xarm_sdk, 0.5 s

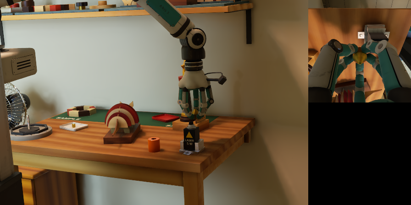R 454 -517 114, 0 0 -100, -43 90 0, 24, tips 0 -19 146, 19 -7 146, 12 16 146, -12 16 146, -18 -6 146. Base. Camera -1181 -877 510, 94 29 -20, 28 -96 -6
arm.set_servo_cartesian([454.4, -516.8, 114.2, 179.9, 0.0, -154.3])
arm.set_gripper_position(127)
arm.move_thumb(0.0, -19.4, 145.5)
arm.move_index(18.6, -6.6, 145.9)
arm.move_middle(12.2, 15.9, 146.5)
arm.move_ring(-11.6, 16.3, 146.0)
arm.move_little(-18.4, -5.8, 146.0)
base.move(0.0, 0.0, 0.0)

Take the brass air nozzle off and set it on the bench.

arm.set_servo_cartesian([533.3, -531.7, 44.9, 179.9, 0.0, -149.9])
arm.set_gripper_position(47)
arm.move_thumb(0.0, -8.9, 139.9)
arm.move_index(2.1, -0.2, 136.0)
arm.move_middle(0.3, 1.2, 136.5)
arm.move_ring(-0.9, 1.6, 135.8)
arm.move_little(-1.4, 0.2, 136.0)
base.move(0.0, 0.1, 0.0)
